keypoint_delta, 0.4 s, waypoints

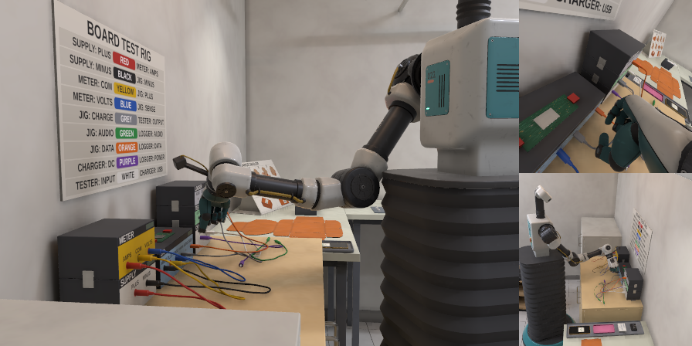R -150 240 1087, -24 97 -4, -11 1 99, 7, tips 17 31 106, 18 63 108, 7 43 74, -10 39 64, -21 39 59. Base. Camera 1198, 0 8 100, 100 1 0

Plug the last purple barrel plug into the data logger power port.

R531482525512496470484496470t500500500i500501500m500500500r500500501l500501501 B500500500
